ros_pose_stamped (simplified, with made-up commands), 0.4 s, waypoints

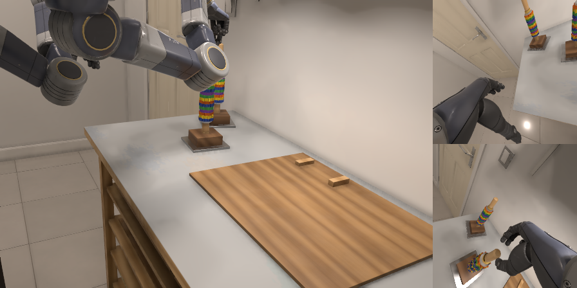R 643 -204 336, 7 1 -100, 98 -17 7, 37, tips 15 21 125, 24 72 125, 6 73 126, -10 41 66, -21 40 59. L 489 163 240, 0 0 -100, -100 0 0, 96, tips 15 12 123, 21 -106 124, 4 -106 125, -13 -107 122, -28 -104 102. Base. Camera -504 -727 501, 86 36 -37, 40 -91 5
right_pose: {position: {x: 0.6428, y: -0.2042, z: 0.3364}, orientation: {x: 0.764, y: 0.645, z: 0.030, w: 0.018}}
right_gripper: {position: 0.0365}
right_thumb: {thumb_x: 0.0151, thumb_y: 0.0208, thumb_z: 0.1246}
right_index: {index_x: 0.0236, index_y: 0.0721, index_z: 0.1254}
right_middle: {middle_x: 0.0065, middle_y: 0.0726, middle_z: 0.1258}
right_ring: {ring_x: -0.0103, ring_y: 0.0406, ring_z: 0.0657}
right_little: {little_x: -0.0213, little_y: 0.0396, little_z: 0.0594}
left_pose: {position: {x: 0.4890, y: 0.1632, z: 0.2398}, orientation: {x: 0.707, y: -0.707, z: -0.002, w: 0.000}}
left_gripper: {position: 0.0960}
left_thumb: {thumb_x: 0.0151, thumb_y: 0.0120, thumb_z: 0.1231}
left_index: {index_x: 0.0211, index_y: -0.1057, index_z: 0.1242}
left_middle: {middle_x: 0.0040, middle_y: -0.1062, middle_z: 0.1253}
left_ring: {ring_x: -0.0125, ring_y: -0.1069, ring_z: 0.1215}
left_little: {little_x: -0.0281, little_y: -0.1044, little_z: 0.1022}
base: {forward: 0.0000, left: 0.0000, turn_left: 0.000}

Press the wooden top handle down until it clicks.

right_pose: {position: {x: 0.6420, y: -0.2046, z: 0.3386}, orientation: {x: 0.763, y: 0.644, z: 0.040, w: 0.019}}
right_gripper: {position: 0.0362}
right_thumb: {thumb_x: 0.0181, thumb_y: 0.0228, thumb_z: 0.1246}
right_index: {index_x: 0.0236, index_y: 0.0751, index_z: 0.1254}
right_middle: {middle_x: 0.0064, middle_y: 0.0727, middle_z: 0.1258}
right_ring: {ring_x: -0.0103, ring_y: 0.0399, ring_z: 0.0662}
right_little: {little_x: -0.0208, little_y: 0.0393, little_z: 0.0592}
left_pose: {position: {x: 0.4892, y: 0.1628, z: 0.2398}, orientation: {x: 0.707, y: -0.707, z: -0.001, w: 0.000}}
base: {forward: -0.0002, left: -0.0001, turn_left: 0.000}
